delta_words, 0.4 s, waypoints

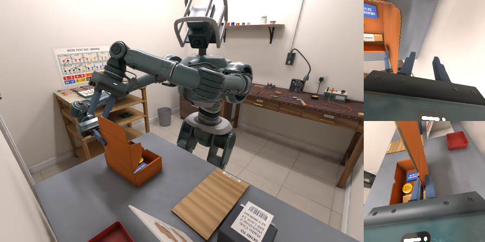R -319 405 633, 70 48 -53, -60 0 -80, 7. L -275 233 543, -38 84 -40, -47 -54 -70, 42. Base. Camera 551, 0 44 90, 100 0 0

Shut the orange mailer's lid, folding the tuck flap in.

R left 2 down 6 away 2 tipaway 1 cw 1 tipleft 1 close 7 L left 46 down 42 away 50 tipnear 1 open 1 B499500500
